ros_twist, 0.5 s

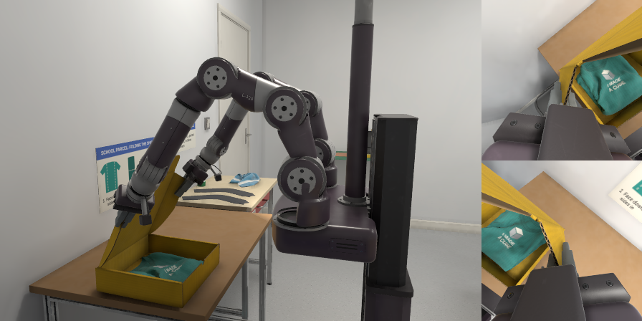R 558 -168 244, 60 27 -75, 69 -66 31, 6. L 557 179 247, 62 -25 -74, -66 -67 -33, 7. Base. Camera -45 1015 580, 29 -94 -16, -96 -29 0

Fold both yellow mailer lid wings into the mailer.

right_twist: {linear: {x: -0.017, y: 0.013, z: -0.011}, angular: {x: 0.19, y: -0.04, z: -0.38}}
right_gripper: {position: 0.004}
left_twist: {linear: {x: -0.017, y: -0.014, z: -0.010}, angular: {x: -0.19, y: -0.05, z: 0.37}}
left_gripper: {position: 0.004}
cmd_vel: {linear: {x: 0.000, y: 0.000}, angular: {z: 0.000}}
